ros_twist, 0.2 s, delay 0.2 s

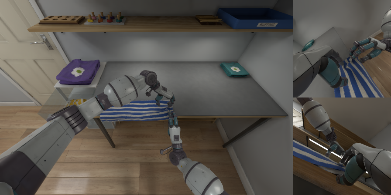R 589 -165 796, 100 5 -7, 7 0 100, 50, tips 22 23 153, 29 93 155, 6 92 155. L 670 -124 841, -1 0 -100, 1 100 0, 50, tips 21 -23 153, 30 -93 155, 6 -93 154. Base. Head 0 49. Camera 163 0 1492, 66 0 -75, 0 -100 0

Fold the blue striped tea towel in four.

right_twist: {linear: {x: 0.000, y: 0.000, z: 0.008}, angular: {x: 0.00, y: 0.00, z: 0.00}}
right_gripper: {position: 0.036}
right_thumb: {thumb_x: 0.000, thumb_y: 0.009, thumb_z: 0.000}
right_index: {index_x: 0.000, index_y: -0.020, index_z: 0.000}
right_middle: {middle_x: 0.000, middle_y: -0.016, middle_z: 0.000}
left_twist: {linear: {x: 0.000, y: 0.000, z: 0.000}, angular: {x: 0.00, y: 0.00, z: 0.00}}
left_gripper: {position: 0.050}
left_thumb: {thumb_x: 0.000, thumb_y: 0.000, thumb_z: 0.000}
left_index: {index_x: 0.000, index_y: 0.000, index_z: 0.000}
left_middle: {middle_x: 0.000, middle_y: 0.000, middle_z: 0.000}
cmd_vel: {linear: {x: 0.000, y: 0.000}, angular: {z: 0.00}}
head: {pan: 0.00, tilt: 0.00}
